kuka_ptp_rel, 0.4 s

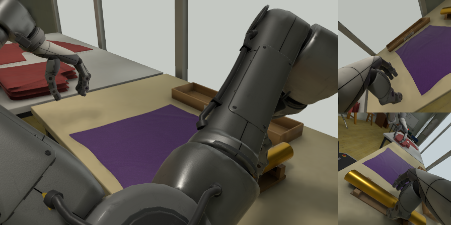R joints 30 38 -12 95 79 -96 -57, 604 -287 70, 0 0 -100, 2 100 0, 61, tips 12 12 134, 25 90 135, 6 89 135, -11 90 131. L joints 21 44 -52 143 9 -99 69, 463 178 100, 0 0 -100, -100 0 0, 48, tips 13 -19 134, 25 -83 135, 6 -83 135, -11 -84 131. Torso joints 754. Base. Camera 216 -598 390, 54 73 -42, 80 -60 -2

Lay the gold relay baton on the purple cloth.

R: PTP_REL {A1 -0.92, A2 -0.73, A3 -0.92, A4 -1.65, A5 -1.14, A6 1.64, A7 -2.06}
